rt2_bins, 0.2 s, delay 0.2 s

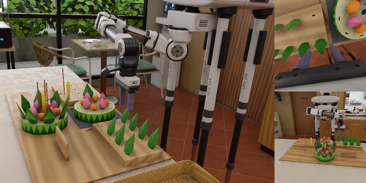R 617 190 108, -1 0 -100, -4 -100 0, 58. Base. Camera 1108 1036 517, -50 -79 -34, -85 52 6

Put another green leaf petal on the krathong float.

0 128 127 114 128 128 131 121 128 128 128
